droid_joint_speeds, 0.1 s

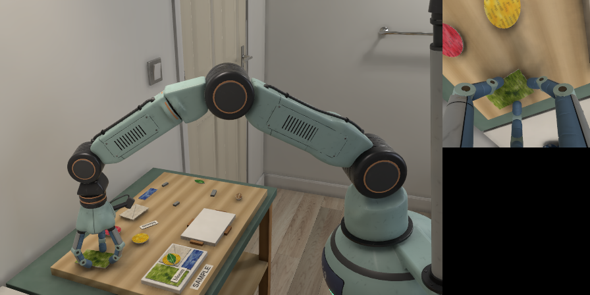R joints 3 44 68 1 57 -98, 605 -37 45, 1 0 -100, -7 100 0, 48, tips 0 -33 146, 25 14 145, -29 19 146. Torso joints 214. Base. Camera 390 850 683, -9 -92 -39, -99 11 -3

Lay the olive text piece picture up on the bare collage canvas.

[0.00, 0.00, 0.00, 0.00, 0.00, 0.00, 0.77, 0.000, 0.000, 0.000, 0.000, 0.000, 0.000, 0.000, 0.000, 0.000, 0.000, 0.000, 0.000, 0.00]
